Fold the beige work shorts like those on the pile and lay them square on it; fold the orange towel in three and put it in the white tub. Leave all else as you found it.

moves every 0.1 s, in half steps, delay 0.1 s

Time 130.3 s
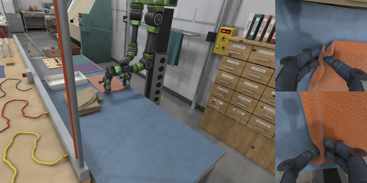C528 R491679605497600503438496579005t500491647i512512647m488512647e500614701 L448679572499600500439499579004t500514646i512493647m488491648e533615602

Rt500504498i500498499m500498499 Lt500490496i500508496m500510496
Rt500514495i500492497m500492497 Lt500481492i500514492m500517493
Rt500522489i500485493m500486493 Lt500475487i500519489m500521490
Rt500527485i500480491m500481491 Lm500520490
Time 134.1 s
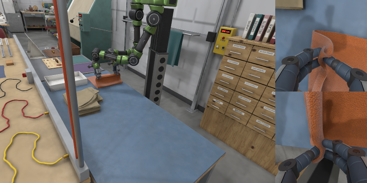C528 R464662640523593471443538573000t500493646i512510646m488510646e512614718 L421662607525592470443538573000t500512644i512495647m488494647e504609607

R480532526492500494500 L481530528493500496500
R484532523492500494500 L484532523493500496500
R487534520494500493500 L485532521493500496500
R491534519495500495500 L488532518493502496500
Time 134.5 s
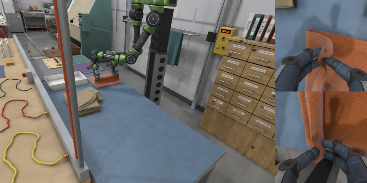C528 R460667644527590466445543571000t500493646i512510646m488510646e512614716 L418667612527590467444543571000t500512644i512495647m488494647e499606609

R492532517495500495500 L490532515495502495500
R494532514493500496500 L493532512495500495500
R493530510493500496500 L494530510495500495500
R496528507495500495500 L496528507495500497500
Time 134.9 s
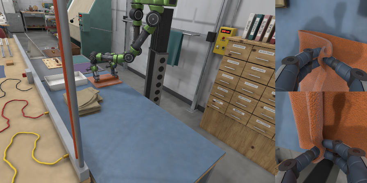C528 R458672647529588463446547570000t500493646i512510646m488510646e510614714 L416672614530588463446547570000t500512644i512495647m488494647e494604611

R497526505495500497500 L498524507495500497500
R499518504497500497500 L499518504
R501510502
L502502499
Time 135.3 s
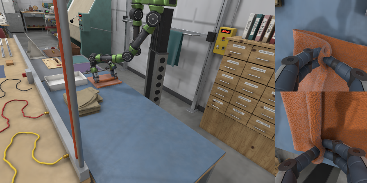C528 R458676648531586461447550568000t500493646i512510646m488510646e509615713 L415676615532586461447550568000t500512644i512495647m488494647e491602613

hold
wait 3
R502500499 L501500498
L501500496
hold
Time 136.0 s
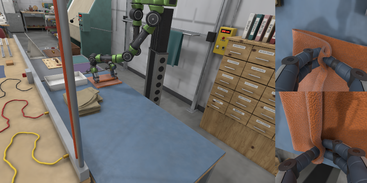C528 R458677648532586461447550568000t500493646i512510646m488510646e508615713 L415676615532587461447550568000t500512644i512495647m488494647e491602613

R501500498
hold
R502500499
hold
R502500501501500502500t500524486i500482492m500483492 Lt500478489i500519490m500519490
R502500501505500505500t500515491i500489495m500489495 L501498502505500505500t500485493i500511493m500511494
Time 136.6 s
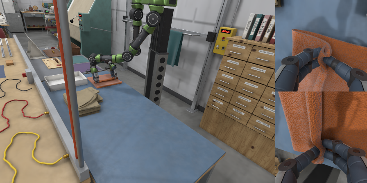C528 R457677647532586461447550568000t500493646i512510646m488510646e508615713 L415677615532587461447550568000t500512644i512495647m488494647e491602613

R501498502511500509500t500497497i500503499m500503499 L501498502511500509500t500500499i500495498m500495498
R501498502516500512500t500485500i500512501m500512501 L499498502514500513500t500511501i500484499m500484499
R499498504516500512500t500483500i500514501m500514501 L499498502516500514500t500514502i500483500m500483500
R497498505516500512500t500484501i500513501m500512501 L497498505516500512500t500514502i500484500m500485501
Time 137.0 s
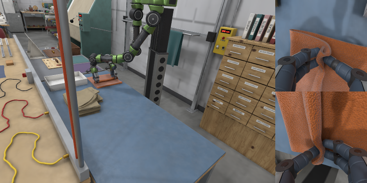C528 R457677648528589465445545571007t500489644i512513646m488513645e509615713 L415677615528589465445545570007t500513644i512489646m488489646e493603612

R496498507516500512500t500493500i500506500m500505500 L496498507516500512500t500506501i500493501m500494501
R494498508514500513500t500499500i500501500 L496500509514500513500t500501500i500498500
R493500510514500513500 L494500510514500513500t500499500i500501500m500501500
R493500510513500511500 L495500512513500511500
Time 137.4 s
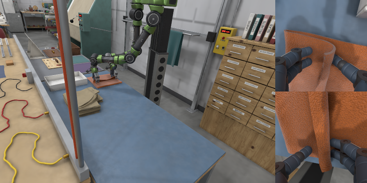C528 R456677649522594473442535574032t500475645i512524646m488523646e510614714 L414677616522594473442535574032t500525646i512476647m488476647e497605610

R493500510513500511500 L493500512513500511500i500501500
R491500513513500511500 L491500513513500511500
R490500515513500511500 L489500513513500511500
R488500518511500509500 L488500516513500509500
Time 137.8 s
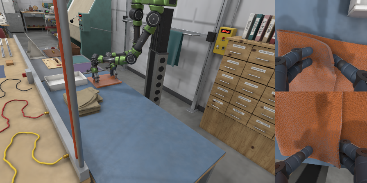C528 R455677651516597480441526576030t500476645i512523647m488523646e511614715 L412677618516597480441526576030t500524645i512477646m488477647e499606609

R489502520511500509500 L488500518513500509500
R487502520511500509500 L487502520511500509500
R486500523511500509500 L486502523511500509500
R484500523511500509500 L484502525510500507500
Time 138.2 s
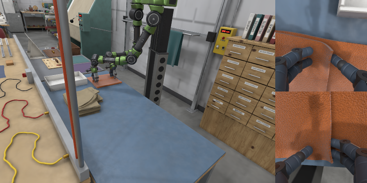C528 R452678654511598486439518578030t500476645i512523647m488523646e511614715 L410677621511599487439517578030t500524645i512477646m488477647e500607609

R484500525510500507500 L482500526508500508500
R482502526510500507500 L482500526508500508500
R482500526508500506500 L482500524508500506500
R486500518 L488498518505500505500
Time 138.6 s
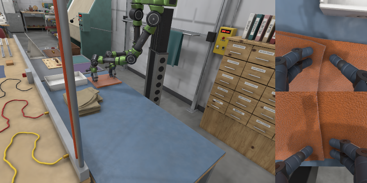C528 R449678658506599492439510578030t500476645i512523647m488523646e512614715 L407678625506599492439511578030t500524645i512477646m488477647e499606609

hold
L499498504
hold
hold
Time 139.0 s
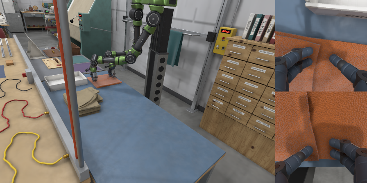C528 R447678660505600494439508579031t500476645i512523647m488523646e511614715 L405678628505600494439508579030t500524645i512477646m488477647e498606610

hold
R494494510502500501500t500492500i500508500m500508500 L494494510502500501500t500508500i500492500m500492500
R486490523505500505500 L485490521505500503500
R478482533505500505500 L478482533505500505500
R473476539506500507500 L473476539506500507500
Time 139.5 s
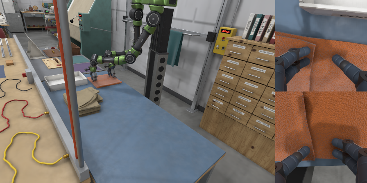C528 R446677662503600495439506579043t500469645i512529647m488529646e511614715 L403677629504600495439506579043t500531646i512471647m488471647e497605610

R474470542505500505500 L472470541505500505500
R473468543505500505500 L472466541505500505500
R474468540505500503500 L472468541
R475470538505500503500 L473470539503500503500
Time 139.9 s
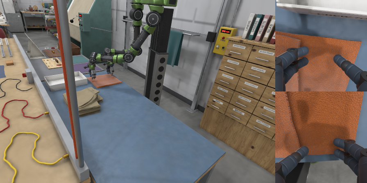C528 R441673669501600498438502579046t500468645i512531647m488531646e511614714 L398672636501600498438502579046t500532646i512469647m488469647e494604612

R477474536 L475474536
R480478533 L478478533
R482482532 L479480531
R483484530 L481482530
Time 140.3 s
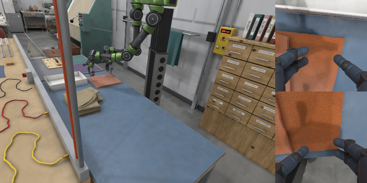C528 R437669675500600499438500579046t500468645i512531647m488531646e510614713 L394669642500600499438501579046t500532646i512469647m488469647e490601614

R483486528 L483484528
R485486527 L484486525
R486488525 L484488525
R489490522 L486490523
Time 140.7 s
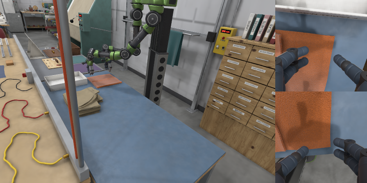C528 R434667680500600500438500579046t500468645i512531647m488531646e508615712 L391666646500600499438501579046t500532646i512469647m488469647e486599616

R494494514 L492492515
hold
R501498502 L501496502
hold
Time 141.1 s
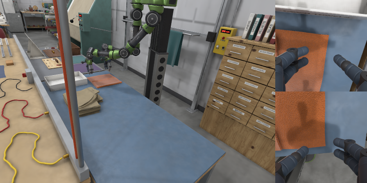C528 R433666682500600500438500579046t500468645i512531647m488531646e507615711 L389665649500600499438501579046t500532646i512469647m488469647e484597618

R502498499
hold
R501506498 L501506498
R502518493 L503518495499502498500
R502530491500502500500 L504530493
R502534491 L506536492498502499500
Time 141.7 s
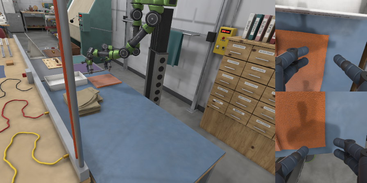C528 R432667682500600500439500579046t500468645i512531647m488531646e507615711 L389666649500600499439501579046t500532646i512469647m488469647e483596618

R502536491 L506536492498502499500
R502534491 L504532493
R502530491498502501500 L504528493498502499500
R502528493 L504526493
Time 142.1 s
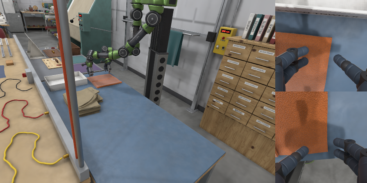C528 R432673680500600500439500579046t500468645i512531647m488531646e507615711 L390672648502600498440503580046t500532646i512469647m488469647e482595618

R502524493 L505524495498500499500
R503522495 L503522497
R503518497 L503520497
R501516498500500500500 L502516499
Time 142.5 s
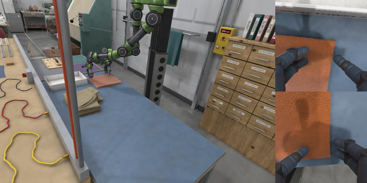C528 R432677680500600499440501580046t500468645i512531647m488531646e506615711 L390677647502600497440504580046t500532646i512469647m488469647e480594618

R501514498 L502514499
R501512498 L502510499
R502508499 L504508499
R502506499
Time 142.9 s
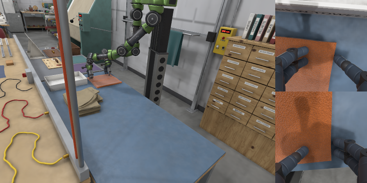C528 R432679679500600499440501580046t500468645i512531647m488531646e506615711 L390679647502600497440504580046t500532646i512469646m488469647e478592618

hold
Li500501500m500501500
Rt500499501
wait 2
R504506499t500504501i500495500m500496500 L505506496t500495500i500505500m500505500
R505506496 L507506494
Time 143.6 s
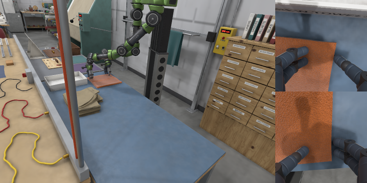C528 R432680679501600498440502580046t500469645i512531647m488531646e506615711 L390679647502600497440504580046t500532645i512469646m488469647e478592618

R507506494t500504500i500495500m500496500 L509506493
R507506494t500505500i500495500m500496500 L508506492t500495500i500505500m500505500
R507506494t500505500i500495500m500496500 L508506492t500495500m500505500
Ri500495500m500496500 L510506491t500495500i500504500
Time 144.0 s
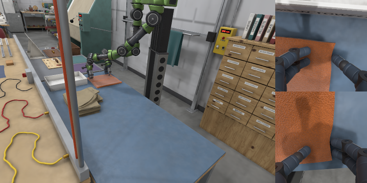C528 R433680678501600498440502580037t500473645i512526647m488527646e506615711 L390679646502600497440504580037t500528645i512473646m488473646e479593618

R505506496t500504500i500495500m500496500 Lt500495500i500504500m500505500
R507506496t500504500i500495500m500496500 L510506493t500495500i500504500m500504500
R507506494i500495500m500496500 L510504493t500495500i500504500m500504500
R507506494t500503501i500495500m500496501 L510504493t500495500m500504500
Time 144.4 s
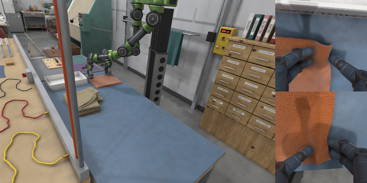C528 R434680677501600498440502580028t500477645i512520647m488522646e506615711 L391679645502600497440504580027t500522645i512478646m488478646e480594617

R507504496t500503501i500495500m500496500 L509504493t500495500i500503501m500504501
R507504496t500503501i500495500m500495500 L509504493t500495500i500503501m500503501
R507506494t500503501i500494500m500495500 L509504493t500495500i500503501m500504501
R507506494t500504501i500494500m500495500 L510506493t500495500i500504500m500504500
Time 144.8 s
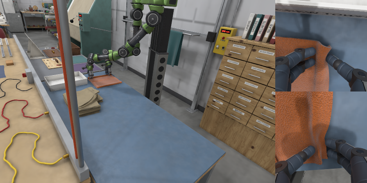C528 R435679677500600498440502580019t500481645i512515647m488518647e507615712 L392679644502600497440504580016t500516645i512483646m488483646e481595617

R507506494t500504501i500494500m500495500 L510506493t500495500i500504500m500504500
R507506496t500504501i500494500m500495500 L509506493t500495500i500503501m500504501
Rt500504501i500494500m500495500 Lt500495500i500503501m500504501
Rt500499500i500493499m500494500 L507506496t500494500i500504501m500504501
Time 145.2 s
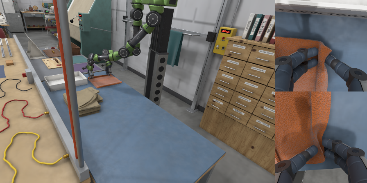C528 R435679675500600498440502580009t500486645i512510647m488513647e507615712 L392679643502600497440504580008t500512646i512487646m488487646e482596616

Ri500492499m500494499 Lt500499499i500505500m500505500
Ri500492499m500493499 Li500506500m500506500
Ri500494499m500493499 Lt500495498i500502499m500502499
Rt500499501 Lt500486495i500508497m500508497
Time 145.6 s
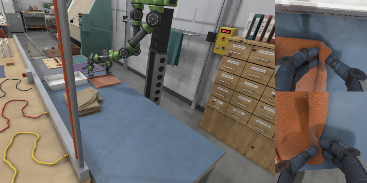C528 R435679675500600499440501580005t500486645i512505648m488509647e508615712 L393679643502600496440504580006t500513647i512489647m488490647e483596616

Ri500497498m500493499 Lt500478489i500513493m500514493
Rt500503499i500494497m500495498 Lt500473485i500519491m500519491
Rt500513495i500487494m500488494 Li500518491
Rt500521490i500480490m500482490 Lt500475486
Rt500523488i500478488m500481489
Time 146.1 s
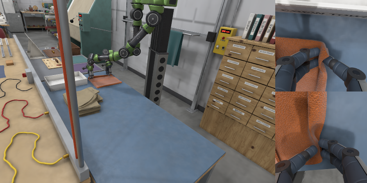C528 R435679675500600499440501580003t500485645i512504647m488505647e508615712 L393679643502600496440504580001t500509645i512490646m488491646e483596616

hold
hold
R505498496502500501500m500482491 L507498496502500499500
R509488493504500501500 L510490493502500501500
R513480488505500503500 L513480488505500505500
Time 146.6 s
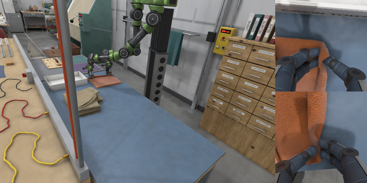C528 R435679675500600499440501580001t500486644i512503647m488504646e508615712 L393679643502600497440504580001t500509645i512490646m488491646e483596616

R515472486507500504500 L515472486506500507500
R518466483508500506500 L517464481508500506500
R519464480508500506500 L519462480508500506500
R521464478508500506500 L519462478508500506500
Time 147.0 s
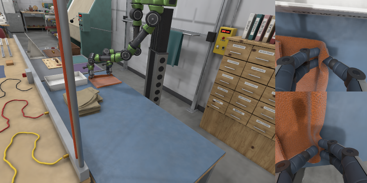C528 R437676673498600502440497580001t500486644i512503647m488504646e510615713 L394676641500600500440500580001t500509645i512490646m488491646e489601614

R520464476508500506500 L520464476508500506500
R520464474506500507500 L520464474508500506500
R522464473506500507500 L523464471508500508500
R524466473508500506500 L525466470510500507500
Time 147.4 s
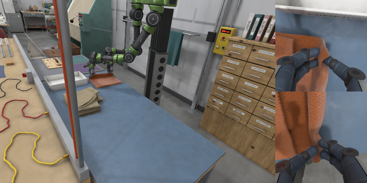C528 R440670670494600507440491580001t500486644i512503647m488504646e512614715 L397670637496600504440494580001t500509645i512490646m488491646e495604611

R525468470508500506500 L525468470510500507500
R526472468508500506500 L525472470508500506500
R525476470508500506500 L525476470508500506500
R525480470505500505500 L524480473508500506500
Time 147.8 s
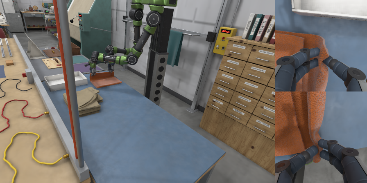C528 R443665665491599511440485579001t500486644i512503647m488504646e512614717 L401665633492599509440488579001t500509645i512490646m488491646e502608608

R524484473505500505500 L522484473508500506500
R522486475505500505500 L520486476
R519490478 L519490478505500505500
R512492484503500503500 L512492484
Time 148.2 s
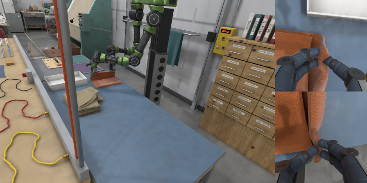C528 R447662661488598515441481578001t500486644i512503647m488504646e512614718 L404662628489598513441483579001t500509645i512490646m488491646e507610606

L508496492
hold
hold
R502500501
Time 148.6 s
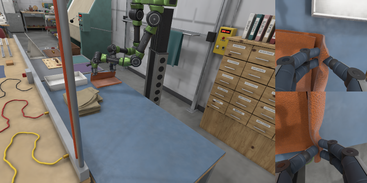C528 R448661659486598516441479578001t500486644i512503647m488504646e511614718 L406661626488598515441481578001t500509645i512490646m488491646e509610606

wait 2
R509498493502500501500 L507496494502500501500
R513496486 L513496486503500503500
R519496478505500503500 L519496478505500505500
R522496473505500505500 L520496476505500505500
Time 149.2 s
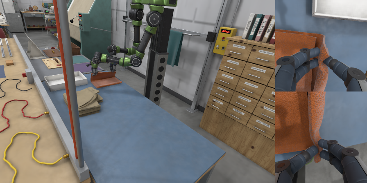C528 R449661658486598517441478578001t500486644i512503647m488504646e511614718 L406661626487598516441480578001t500509645i512490646m488491646e510611605

R524498473506500507500 L524498473507500504500
R523500471506500507500 L524498473508500506500
R525502470508500506500 L525502470508500506500
R525504470507500504500 L525506470508500506500
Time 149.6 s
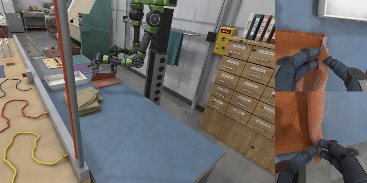C528 R452661654483597520442474577001t500486644i512503647m488504646e510614719 L409660622484597519442475577001t500509645i512491646m488491646e515612604

R526508468507500504500 L524508468508500506500
R526512468506500507500 L526512468508500506500
R526516468506500507500 L526516468508500508500
R527518470508500506500 L525518470508500508500
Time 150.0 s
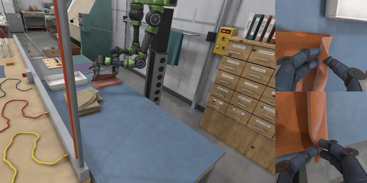C528 R456662649480595524443469576000t500486644i512503647m488504646e507614718 L413662617481595524443470576001t500509645i512491646m488491646e519613603

R525522470508500506500 L525522470508500508500
R525524472508500506500 L524524473508500506500
R524526473508500506500 L522526473508500506500
R522526475506500507500 L520528476508500506500
